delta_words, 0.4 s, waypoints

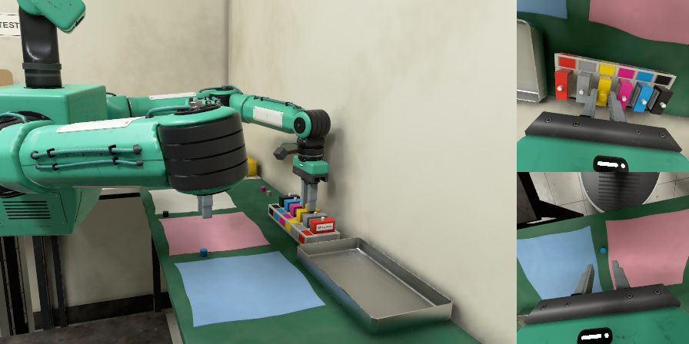R -111 317 891, 0 100 0, -34 0 94, 34. L 137 354 1048, 1 100 -1, -33 1 94, 22. Base. Camera 428, 1 25 97, 100 -2 0

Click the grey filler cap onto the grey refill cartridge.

R right 0 tipaway 0 L left 1 up 22 away 2 B500500500
